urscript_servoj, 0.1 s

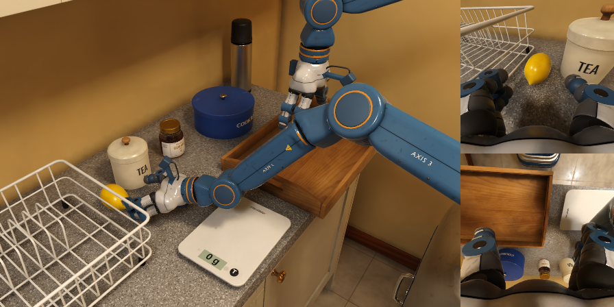R joints -23 38 7 81 -23 72 -52, 492 7 246, 0 0 -100, 0 100 0, 115, tips 0 -72 116, 15 70 117, -15 70 117. L joints -22 84 -56 76 32 -31 107, 750 284 60, 88 39 -26, 40 -92 0, 76, tips 0 50 116, 15 -49 117, -15 -49 117. Torso joints 247. Camera 175 683 655, 50 -64 -59, -79 -61 -1
servoj([-0.4016, 0.6689, 0.1147, 1.4195, -0.3973, 1.2562, -0.9103]) # right
rq_move(0) # right
set_thumb([0.000, -0.072, 0.116]) # right
set_index([0.015, 0.070, 0.117]) # right
set_middle([-0.015, 0.070, 0.117]) # right
servoj([-0.3867, 1.4665, -0.9785, 1.3227, 0.5561, -0.5387, 1.8675]) # left
rq_move(86) # left
set_thumb([0.000, 0.050, 0.116]) # left
set_index([0.015, -0.049, 0.117]) # left
set_middle([-0.015, -0.049, 0.117]) # left
set_torso([0.247])

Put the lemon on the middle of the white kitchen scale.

servoj([-0.4017, 0.6701, 0.1146, 1.4178, -0.3973, 1.2570, -0.9105]) # right
servoj([-0.3120, 1.5272, -0.9987, 1.1578, 0.6165, -0.4758, 1.8172]) # left
rq_move(104) # left
set_thumb([0.000, 0.045, 0.116]) # left
set_index([0.015, -0.044, 0.117]) # left
set_middle([-0.015, -0.044, 0.117]) # left
